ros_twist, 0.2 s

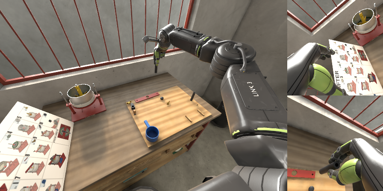R 703 -324 330, 2 0 -100, 97 -24 1, 9, tips 15 34 124, 24 59 126, 7 57 125, -10 43 56, -22 42 51. L 375 345 415, 1 0 -100, -98 -17 -1, 96, tips 15 12 123, 21 -106 124, 4 -106 125, -13 -107 122, -28 -104 102. Base. Head -19 42. Camera 103 -27 640, 70 -24 -67, -32 -95 0

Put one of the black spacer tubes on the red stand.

right_twist: {linear: {x: 0.000, y: -0.002, z: -0.001}, angular: {x: 0.00, y: 0.00, z: 0.00}}
right_gripper: {position: 0.000}
right_thumb: {thumb_x: 0.000, thumb_y: 0.000, thumb_z: 0.000}
right_index: {index_x: 0.000, index_y: 0.000, index_z: 0.000}
right_middle: {middle_x: 0.000, middle_y: 0.000, middle_z: 0.000}
right_ring: {ring_x: 0.000, ring_y: 0.000, ring_z: 0.000}
right_little: {little_x: 0.000, little_y: 0.000, little_z: 0.000}
left_twist: {linear: {x: 0.000, y: -0.002, z: 0.000}, angular: {x: 0.00, y: 0.00, z: 0.00}}
left_gripper: {position: 0.096}
left_thumb: {thumb_x: 0.000, thumb_y: 0.000, thumb_z: 0.000}
left_index: {index_x: 0.000, index_y: 0.000, index_z: 0.000}
left_middle: {middle_x: 0.000, middle_y: 0.000, middle_z: 0.000}
left_ring: {ring_x: 0.000, ring_y: 0.000, ring_z: 0.000}
left_little: {little_x: 0.000, little_y: 0.000, little_z: 0.000}
cmd_vel: {linear: {x: 0.000, y: 0.003}, angular: {z: 0.01}}
head: {pan: 0.00, tilt: 0.00}
